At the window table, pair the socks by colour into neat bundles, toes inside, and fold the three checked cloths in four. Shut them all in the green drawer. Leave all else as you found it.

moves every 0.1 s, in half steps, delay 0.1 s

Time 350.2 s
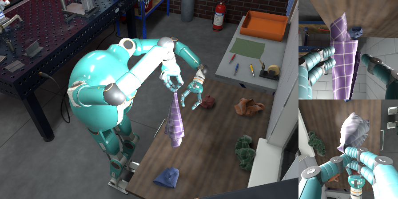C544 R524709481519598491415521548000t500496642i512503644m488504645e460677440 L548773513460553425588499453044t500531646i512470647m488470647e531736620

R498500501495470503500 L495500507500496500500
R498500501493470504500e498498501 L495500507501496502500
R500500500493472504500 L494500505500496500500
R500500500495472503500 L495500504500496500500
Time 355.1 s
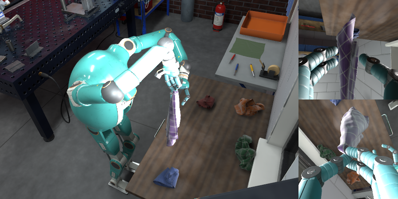C544 R524709481519598491444518581000t500497642i512504645m488503644e458674441 L534772521478553418597500474035t500527646i512475646m488474647e522728638

hold
hold
hold
hold
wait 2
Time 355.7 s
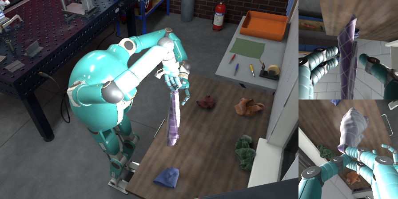C544 R524709481519598491444518581000t500497642i512504645m488503644e458674441 L534772521478553418597500474035t500527646i512475646m488474647e522728638

hold
hold
hold
hold
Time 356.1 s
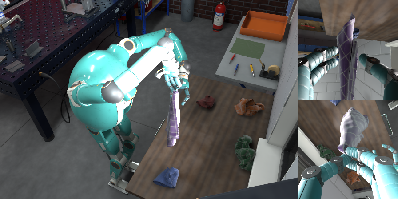C544 R524709481519598491444518581000t500497642i512504645m488503644e458674441 L534772521478553418597500474035t500527646i512475646m488474647e522728638

hold
hold
hold
hold
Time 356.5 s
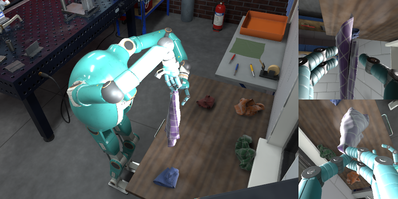C544 R524709481519598491444518581000t500497642i512504645m488503644e458674441 L534772521478553418597500474035t500527646i512475646m488474647e522728638

hold
hold
hold
hold
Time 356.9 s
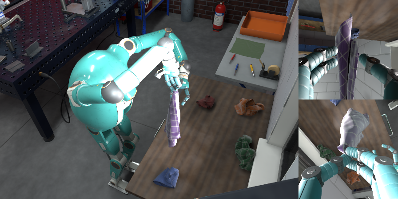C544 R524709481519598491444518581000t500497642i512504645m488503644e458674441 L534772521478553418597500474035t500527646i512475646m488474647e522728638

hold
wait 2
L498502492500498500500t500498500i500501500m500502500
L497504481497496499500t500496499i500502500
L494508470496494500500t500491497i500506498m500507498
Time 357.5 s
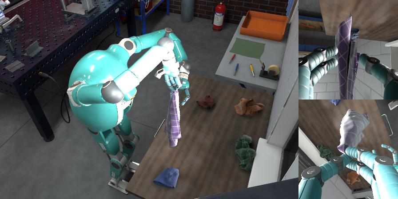C544 R524709481519598491444518581000t500497642i512504645m488503644e458674441 L534773520479553418597500475035t500527646i512475646m488474647e523728638

L492508461496492502500t500497499i500502500m500502500
L491508458496490502500t500493498i500505499m500506499
L492510457496490500500t500503502i500499501m500498501e518490469
L493510459496490500500e519488466
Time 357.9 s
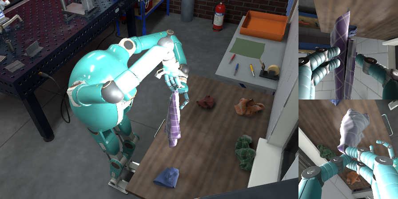C544 R524709481519598491444518581000t500497642i512504645m488503644e458674441 L532774512483550415598500480025t500520644i512479646m488479646e525729633

L493508459496490502500
L493508468498492501500
L496504478497494499500t500501500i500499500
L497502488
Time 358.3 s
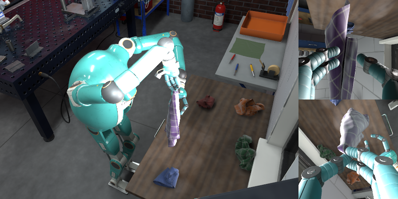C544 R524709481519598491444518581000t500497642i512504645m488503644e458674441 L531776504488547413599500487029t500523646i512478646m488477647e530727626

L498502496
hold
hold
L500502496
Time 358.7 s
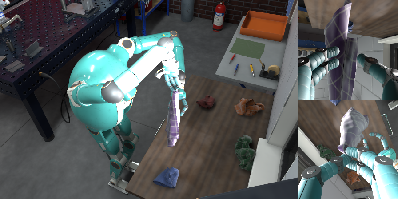C544 R524709481519598491444518581000t500497642i512504645m488503644e458674441 L531776502490547412599499488030t500524646i512477646m488477647e530725624

L500504491
L499508485
L500510482
L499510480
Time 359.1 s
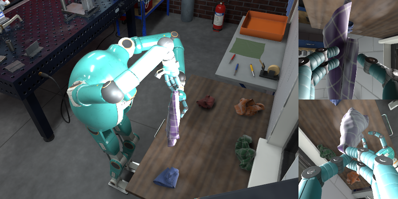C544 R524709481519598491444518581000t500497642i512504645m488503644e458674441 L531778500490547412599499488030t500524646i512477646m488477647e531726622

L499510480
L499510480
L499510480
L499508485
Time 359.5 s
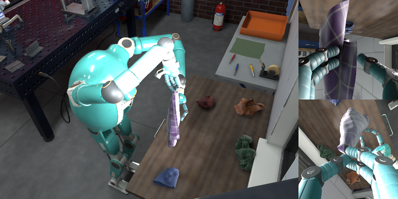C544 R524709481519598491444518581000t500497642i512504645m488503644e458674441 L530780495490547412599499488030t500524646i512477646m488477647e533726617

L499508489
hold
L502500499
hold
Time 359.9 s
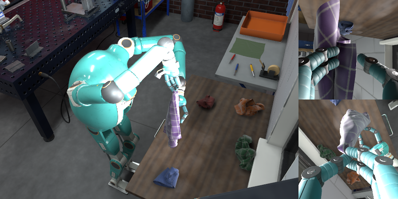C544 R524709481519598491444518581000t500497642i512504645m488503644e458674441 L530781494490547412599499488030t500524646i512477646m488477647e534726614

hold
hold
Lt500498500i500502500m500502500
Lt500496499
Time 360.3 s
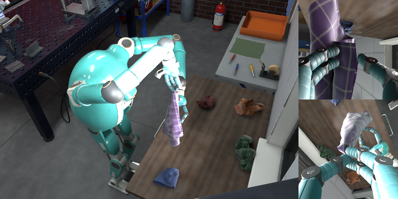C544 R524709481519598491444518581000t500497642i512504645m488503644e458674441 L531781494490547412599499488030t500524646i512477646m488477647e534726614

Lt500498500i500501500
Lt500497499i500502499m500502499
Lt500491497i500507498m500507498
Lt500499500i500501500m500501500
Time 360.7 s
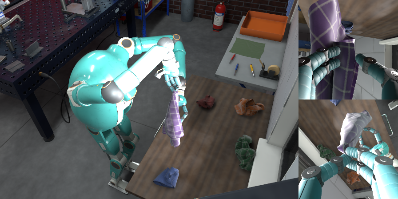C544 R524709481519598491444518581000t500497642i512504645m488503644e458674441 L531781494490547412599499488024t500520645i512479646m488480646e534726614

Lt500494498i500504499m500505499
Lt500502501i500498501m500499501
Lt500501501i500500501m500500501
Lt500499500i500501500m500501500
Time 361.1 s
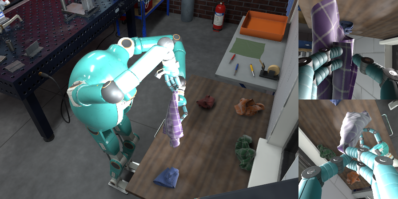C544 R524709481519598491444518581000t500497642i512504645m488503644e458674441 L531781494490547412599499488017t500516644i512482646m488483646e534726614

Lt500490496i500508497m500508497
Lt500501501i500500501m500501501
Lt500500501i500501500m500501500
Lt500496499i500504499m500504499
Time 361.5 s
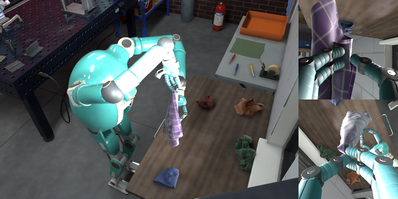C544 R524709481519598491444518581000t500497642i512504645m488503644e458674441 L531781494490547412599499488011t500513644i512485645m488486646e534726614

Lt500501501i500501501m500500501
Lt500501500i500499500m500500501
Lt500498500i500502500m500503500
Lt500502501i500500501m500499500
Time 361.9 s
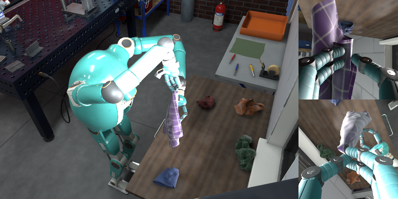C544 R524709481519598491444518581000t500497642i512504645m488503644e458674441 L531781494490547412599499488008t500512644i512486645m488488646e534726614

Lt500501501m500501500
Lt500501500i500499500m500501500
Lt500492497i500505498m500507498
Lt500486494i500510496m500512496
Lt500485493i500511495m500512495
Lt500485493i500513495m500512495
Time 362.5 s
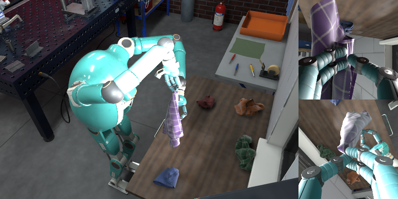C544 R524709481519598491444518581000t500497642i512504645m488503644e458674441 L531781494490547412599499488000t500505641i512492644m488494644e534726614

Lt500488494m500511495
Lt500487494i500510496m500512495
Rt500517490 Lt500487493i500510496
Lt500486492i500511495m500513494
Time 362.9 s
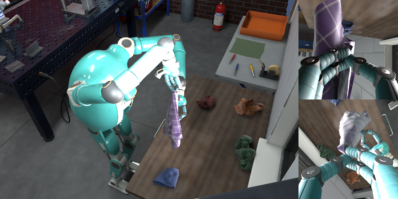C544 R524709481519598491444518581000t500497642i512504645m488503644e458674441 L531781494490547412599499488000t500503641i512495643m488496644e534726614

hold
hold
Lm500513494
Lt500486492
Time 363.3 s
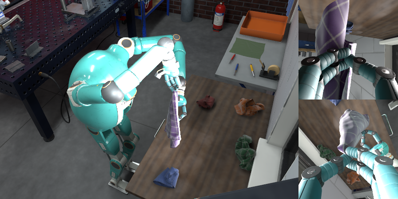C544 R524709481519598491444518581000t500497642i512504645m488503644e458674441 L531781494490547412599499488000t500503641i512496643m488496644e534726614

hold
hold
hold
Li500511495
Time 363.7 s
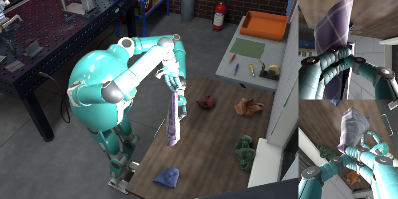C544 R524709481519598491444518581000t500497642i512504645m488503644e458674441 L531781494490547412599499488000t500502641i512496643m488497644e534726614

hold
R500498500500502500500
R499502498502506499500 L504496507504500500500
R498506496502512499500 L508490516508502498500t500485491
